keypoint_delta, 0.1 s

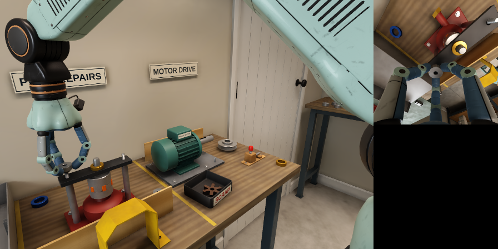R -271 227 417, -1 100 0, 82 1 -57, 23, tips 0 -19 146, 17 10 146, -17 10 146. Base. Camera 390, -1 31 95, 100 2 0

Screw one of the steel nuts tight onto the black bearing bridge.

R500500500511500492487500509t500515493i480489488m521487487 B500500500
